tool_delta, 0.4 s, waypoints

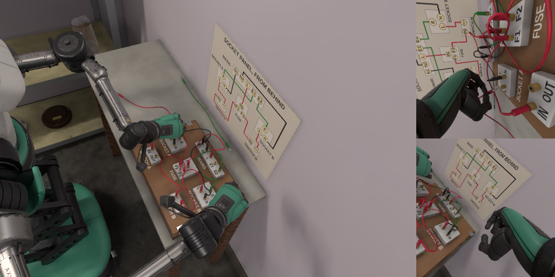R 120 733 309, 19 95 26, 56 -32 77, 5, tips 18 32 106, 18 62 108, 6 43 74, -10 40 66, -21 39 60. L -42 806 611, -4 63 77, -100 1 -6, 0, tips 18 -37 106, 19 -54 108, 7 -45 62, -10 -43 56, -22 -42 51. Base. Camera 900, 8 82 57, 99 -10 0

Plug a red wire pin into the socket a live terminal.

R500500500t500500500i500500500m500500500r500501500l500500499 L502500502500500500500t501494497i501506497m500500500r500501500l501501500 B500500500
